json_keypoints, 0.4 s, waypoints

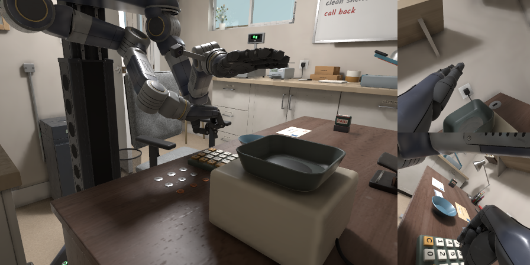R 381 172 818, 17 44 -88, 31 83 47, 0, tips 21 44 80, 17 48 125, 6 43 75, -10 40 66, -22 39 60. L 579 8 971, 54 -39 -74, -76 16 -63, 30, tips 56 -104 74, 27 -145 95, 5 -153 102, -18 -145 97, -40 -124 84. Camera 857 -387 1037, -67 69 -28, 71 70 2
{"right": {"points": [360.8, 118.4, 924.0, 377.9, 163.3, 813.6, 384.1, 179.8, 823.1], "thumb": [21.2, 44.1, 80.2], "index": [17.1, 48.2, 124.6], "middle": [5.8, 43.1, 74.6], "ring": [-9.9, 40.0, 66.4], "little": [-22.0, 38.6, 60.1]}, "left": {"points": [513.9, 54.4, 1060.5, 559.9, 11.6, 955.2, 598.0, 3.7, 987.1], "thumb": [55.6, -104.0, 74.5], "index": [26.8, -145.1, 95.2], "middle": [4.8, -153.4, 101.5], "ring": [-17.6, -145.1, 97.3], "little": [-39.9, -124.4, 83.7]}}

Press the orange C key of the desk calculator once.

{"right": {"points": [339.5, 139.3, 906.5, 346.1, 192.1, 798.5, 348.4, 209.1, 808.8], "thumb": [20.6, 43.8, 80.7], "index": [16.9, 48.6, 125.0], "middle": [5.8, 43.0, 74.5], "ring": [-9.9, 40.0, 66.3], "little": [-22.5, 39.0, 60.7]}, "left": {"points": [513.9, 54.3, 1060.5, 560.0, 11.4, 955.2, 597.9, 3.6, 987.0], "thumb": [55.0, -103.6, 74.9], "index": [26.8, -145.4, 95.2], "ring": [-17.4, -144.6, 98.1], "little": [-39.9, -123.8, 84.6]}}
